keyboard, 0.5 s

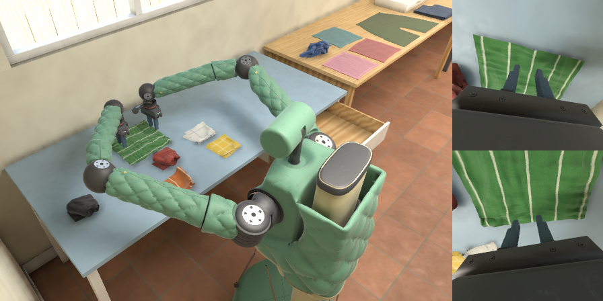R -393 1170 1537, 0 100 0, -78 0 63, 34. L -529 1167 1395, -1 100 2, -71 -2 71, 33. Base. Camera 2031, -1 66 75, 100 1 0

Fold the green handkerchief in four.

R> a7 f4 w5 e4 L> a6 f5 w9 l1 z3
